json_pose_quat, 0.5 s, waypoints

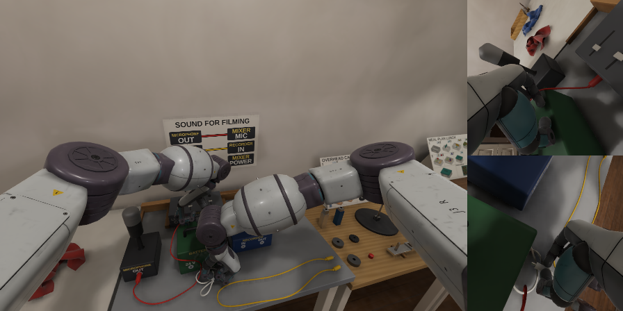R 594 -44 27, -2 50 -86, -11 -86 -50, 0, tips 25 44 134, 27 68 136, 9 55 79. L 772 7 112, -36 0 -93, 3 -100 -1, 10, tips 24 -36 133, 26 -80 135, 8 -54 93. Base. Head -14 24. Camera 201 -22 664, 89 -21 -41, -23 -97 0
{"right": {"position": [0.594, -0.044, 0.027], "rotation": [0.259, -0.964, 0.051, 0.024], "gripper": 0.000, "thumb": [0.025, 0.044, 0.134], "index": [0.027, 0.068, 0.136], "middle": [0.009, 0.055, 0.079]}, "left": {"position": [0.772, 0.007, 0.112], "rotation": [0.001, -0.983, -0.015, 0.185], "gripper": 0.010, "thumb": [0.024, -0.036, 0.133], "index": [0.026, -0.080, 0.135], "middle": [0.008, -0.054, 0.093]}, "base": [0.000, 0.000, 0.000], "head": [-0.237, 0.423]}

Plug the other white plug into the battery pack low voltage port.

{"right": {"position": [0.599, -0.045, 0.026], "rotation": [0.257, -0.966, 0.033, -0.003], "thumb": [0.027, 0.059, 0.126], "index": [0.031, 0.053, 0.126], "middle": [0.009, 0.055, 0.080]}, "left": {"position": [0.772, 0.007, 0.107], "rotation": [-0.001, -0.982, -0.015, 0.187], "gripper": 0.011, "index": [0.026, -0.080, 0.136], "middle": [0.008, -0.055, 0.092]}}
